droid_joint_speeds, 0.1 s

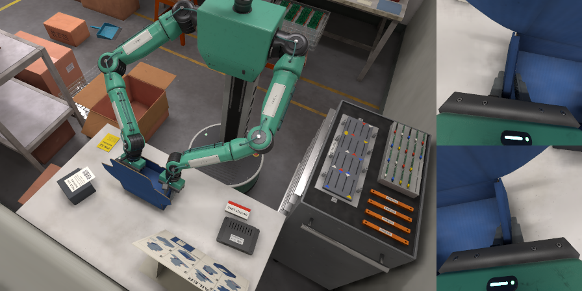R joints 61 39 -95 82 46 -53 65, 667 -260 25, 39 -3 -92, -7 -100 1, 9. L joints 64 5 -98 63 49 -59 70, 680 -46 31, 37 -4 -93, -6 -100 2, 21. Torso joints 760. Base. Camera 1104 327 1249, -53 -19 -82, -41 91 5

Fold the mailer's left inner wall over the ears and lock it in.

[0.00, 0.00, 0.00, 0.00, 0.00, 0.00, 0.00, 0.94, 0.01, -0.01, 0.00, -0.02, 0.02, -0.01, -0.05, 0.89, 0.000, 0.000, 0.000, 0.00]
